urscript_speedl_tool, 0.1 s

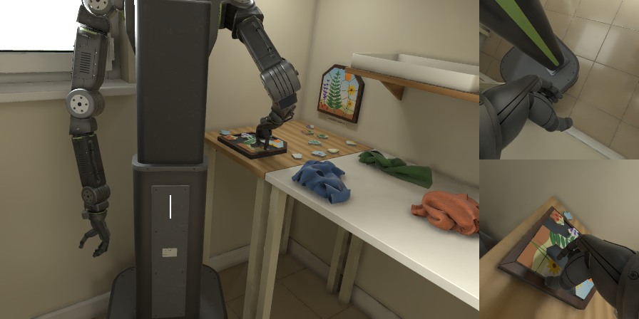R 128 498 1435, 2 100 2, -48 -1 88, 25, tips 14 13 105, 13 64 106, 5 38 54, -8 36 48, -19 35 44. L -445 805 1108, -58 80 -19, -80 -60 -8, 40, tips 13 -13 104, 18 -66 105, 3 -66 106, -10 -66 102, -23 -68 92. Base. Camera 1335, 3 37 93, 100 -8 0

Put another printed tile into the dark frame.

speedl(in_tool([0.019, 0.099, -0.093, 0.01, 0.00, 0.37]), a=5) # right
rq_move(168) # right
set_thumb([0.000, -0.020, 0.000]) # right
set_index([0.000, 0.028, 0.000]) # right
set_middle([0.000, -0.004, 0.011]) # right
set_ring([0.001, -0.027, 0.008]) # right
set_little([0.009, -0.006, 0.028]) # right
speedl(in_tool([0.000, 0.000, 0.000, 0.00, 0.00, 0.00]), a=5) # left
rq_move(128) # left
set_thumb([0.000, 0.000, 0.000]) # left
set_index([0.000, 0.000, 0.000]) # left
set_middle([0.000, 0.000, 0.000]) # left
set_ring([0.000, 0.000, 0.000]) # left
set_little([0.000, 0.000, 0.000]) # left
set_base([0.000, 0.000, 0.00])
